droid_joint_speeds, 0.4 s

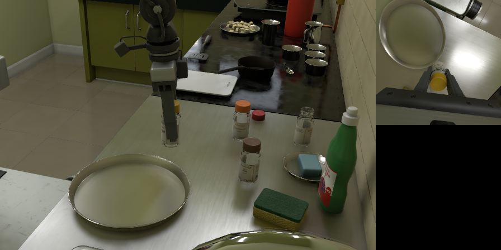R joints -13 37 2 105 -3 31 4, 523 132 104, 11 3 -99, -23 97 0, 41. Torso joints 284. Camera 753 -646 556, -21 85 -48, 97 26 3

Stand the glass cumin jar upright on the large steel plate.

[0.26, -0.23, -0.06, 0.63, 0.06, -0.39, -0.07, 0.76, 0.000]
